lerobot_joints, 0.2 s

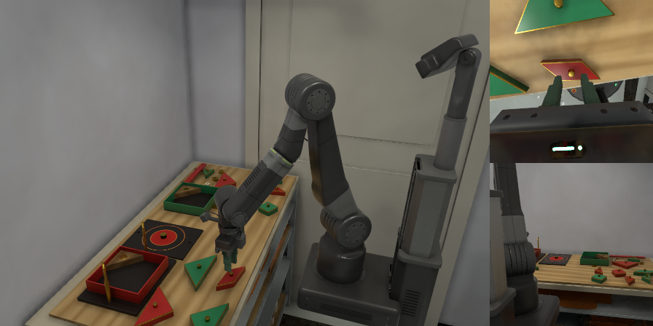R joints -36 27 113 0 40 41, 377 152 82, 0 0 -100, -8 -100 0, 30. Torso joints 447. Base. Camera 19 1073 896, 29 -85 -43, -95 -32 0
{"j1.pos": -36.3, "j2.pos": 27.0, "j3.pos": 112.8, "j4.pos": -0.2, "j5.pos": 40.3, "j6.pos": 40.9, "grip.pos": 27, "t1.pos": 446.9, "forward.pos": 0.0, "left.pos": 0.0, "turn_left.pos": 0.0}

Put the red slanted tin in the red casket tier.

{"j1.pos": -36.4, "j2.pos": 29.0, "j3.pos": 113.5, "j4.pos": -0.2, "j5.pos": 37.7, "j6.pos": 41.0, "grip.pos": 27, "t1.pos": 446.9, "forward.pos": -0.2, "left.pos": 0.2, "turn_left.pos": 0.0}
